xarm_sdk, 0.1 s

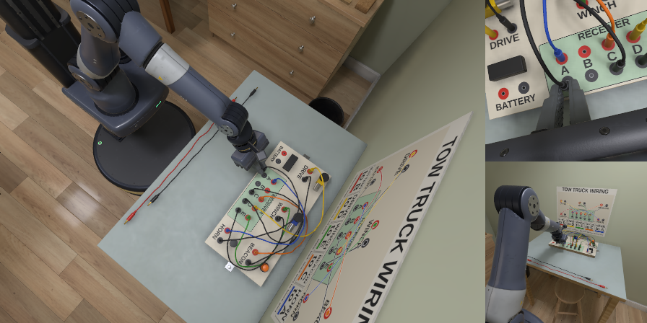R 664 74 67, 55 0 -83, 0 -100 -1, 10. Base. Camera 708 -175 831, -13 29 -95, 80 59 7
arm.set_servo_cartesian([663.6, 74.3, 67.3, -179.6, -33.6, -0.5])
arm.set_gripper_position(80)
base.move(0.0, 0.0, 0.0)

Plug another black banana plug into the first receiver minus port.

arm.set_servo_cartesian([672.3, 74.2, 66.3, -179.5, -33.8, -0.6])
arm.set_gripper_position(3)
